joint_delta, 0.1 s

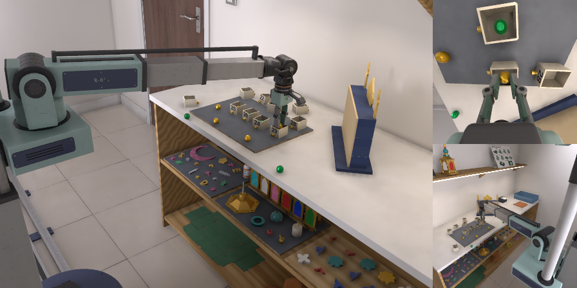R joints 13 85 182 200 0 -85 -108, 865 -193 62, 0 0 -100, 100 8 0, 22. Torso joints 692. Base. Camera -218 -1245 801, 52 70 -49, 81 -59 1

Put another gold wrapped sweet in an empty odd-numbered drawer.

R500491501501500510500496 B500500500
